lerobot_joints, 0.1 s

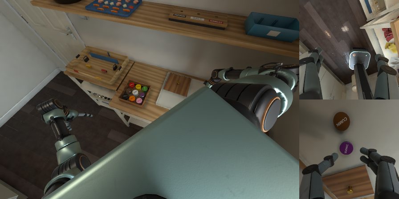R joints -42 74 68 95 -46 -135, 215 -683 950, 0 1 -100, -25 97 1, 54, tips 0 -36 145, 12 35 146, -12 35 146. L joints 24 0 77 0 -101 90, 544 237 1007, 0 0 -100, 0 -100 0, 126, tips 0 75 145, 12 -74 147, -12 -74 147. Torso joints 941. Base. Camera 106 -40 1684, 39 -28 -88, -58 -82 0
{"right_j1.pos": -42.4, "right_j2.pos": 74.0, "right_j3.pos": 68.4, "right_j4.pos": 95.4, "right_j5.pos": -45.7, "right_j6.pos": -134.5, "right_grip.pos": 43, "right_thumb_x.pos": 0.0, "right_thumb_y.pos": -35.9, "right_thumb_z.pos": 144.8, "right_index_x.pos": 11.5, "right_index_y.pos": 34.5, "right_index_z.pos": 146.3, "right_middle_x.pos": -11.5, "right_middle_y.pos": 35.4, "right_middle_z.pos": 146.3, "left_j1.pos": 23.9, "left_j2.pos": 0.0, "left_j3.pos": 77.4, "left_j4.pos": 0.0, "left_j5.pos": -101.3, "left_j6.pos": 90.0, "left_grip.pos": 100, "left_thumb_x.pos": 0.0, "left_thumb_y.pos": 75.1, "left_thumb_z.pos": 145.4, "left_index_x.pos": 11.5, "left_index_y.pos": -74.1, "left_index_z.pos": 146.5, "left_middle_x.pos": -11.5, "left_middle_y.pos": -74.1, "left_middle_z.pos": 146.5, "t1.pos": 941.1, "forward.pos": 0.0, "left.pos": 0.0, "turn_left.pos": 0.0}

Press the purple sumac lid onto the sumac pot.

{"right_j1.pos": -32.6, "right_j2.pos": 66.9, "right_j3.pos": 63.1, "right_j4.pos": 86.9, "right_j5.pos": -51.2, "right_j6.pos": -135.1, "right_grip.pos": 48, "right_thumb_x.pos": 0.0, "right_thumb_y.pos": -39.9, "right_thumb_z.pos": 144.8, "right_index_x.pos": 11.5, "right_index_y.pos": 38.6, "right_index_z.pos": 146.3, "right_middle_x.pos": -11.5, "right_middle_y.pos": 38.4, "right_middle_z.pos": 146.3, "left_j1.pos": 23.8, "left_j2.pos": 0.0, "left_j3.pos": 77.5, "left_j4.pos": -0.1, "left_j5.pos": -101.3, "left_j6.pos": 90.0, "left_grip.pos": 100, "left_thumb_x.pos": 0.0, "left_thumb_y.pos": 75.2, "left_thumb_z.pos": 145.4, "left_index_x.pos": 11.5, "left_index_y.pos": -74.1, "left_index_z.pos": 146.5, "left_middle_x.pos": -11.5, "left_middle_y.pos": -74.1, "left_middle_z.pos": 146.5, "t1.pos": 941.1, "forward.pos": -0.1, "left.pos": 0.0, "turn_left.pos": 0.0}
